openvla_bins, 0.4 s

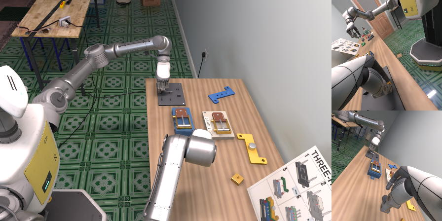R 105 148 924, -2 60 80, 27 -77 58, 8, tips 17 33 123, 18 68 124, 7 47 80, -11 43 71. L -32 -107 1331, -7 74 66, -8 -67 74, 1, tips 16 -37 134, 18 -61 136, 7 -48 75, -11 -44 66. Base. Camera 870, 7 -72 -69

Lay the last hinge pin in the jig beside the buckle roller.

128 128 128 128 128 128 20 128 128 128 128 128 128 128 128 128 128 128 128 128 118 117 128 128 128 1 127 129 128 128 128 128 128 128 125 128 127 125 128 128 128
